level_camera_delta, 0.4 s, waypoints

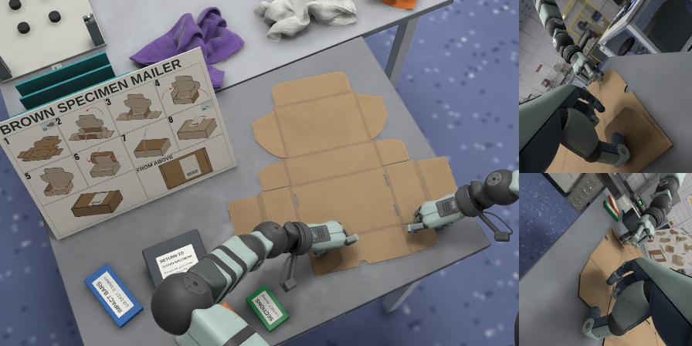R 328 1284 422, -16 99 -2, -97 -16 -18, 25, tips 14 13 91, 13 64 91, 5 37 62, -8 34 56. L 141 1274 382, 29 95 9, -92 31 -23, 25, tips 16 -13 90, 13 -63 92, 5 -37 62, -8 -34 55. Base. Camera 1287, -2 92 40, 100 2 0

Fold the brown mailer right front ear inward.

R482463495498499509486t500504499i500500500m500500500r500500500 L499507497499500499505t502506500i500500500m500500500r501500500 B500500500
